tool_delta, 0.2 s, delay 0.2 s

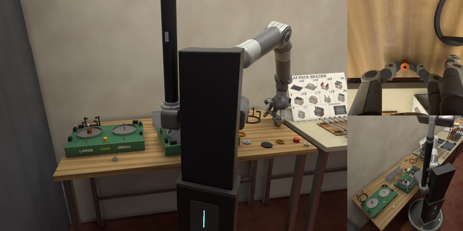R 620 630 1475, -1 100 2, -11 -3 99, 17, tips 0 -22 176, 30 111 168, 0 18 178, -30 118 163. Base. Camera 656, -1 36 93, 100 3 0

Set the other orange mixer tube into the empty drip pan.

R502501462500500500485t500512496i500496503m500482493r500487509 B500500500
